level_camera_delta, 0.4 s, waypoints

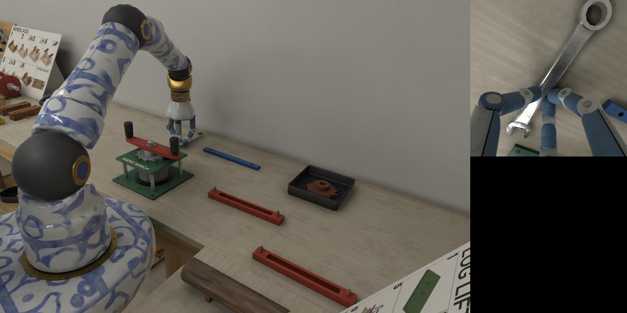R -162 499 1069, -1 100 1, 81 1 -58, 5, tips 0 -19 145, 7 3 146, -5 3 147. Base. Camera 517, 1 46 89, 100 -3 0

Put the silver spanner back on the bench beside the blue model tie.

R500498500500500500498t500508497i486493491m514492490 B500500500
